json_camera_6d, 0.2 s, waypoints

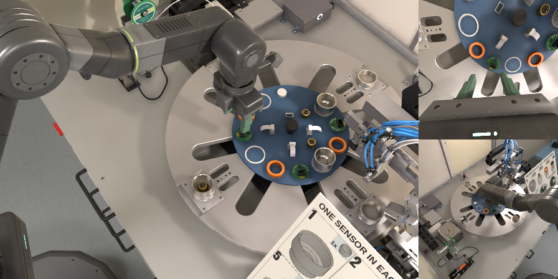R 61 -49 958, 2 51 86, 58 69 -43, 54. Base. Camera 877, -3 -51 -86
{"arm": {"position": [0.061, -0.049, 0.958], "rotation": [0.813, -0.511, 0.281, 0.582, 0.691, -0.429], "gripper": 0.054}, "base": [0.000, 0.000, 0.000]}

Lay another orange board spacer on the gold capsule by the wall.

{"arm": {"position": [0.081, -0.079, 0.982], "rotation": [0.812, -0.513, 0.277, 0.582, 0.692, -0.427], "gripper": 0.054}, "base": [0.000, 0.000, 0.000]}
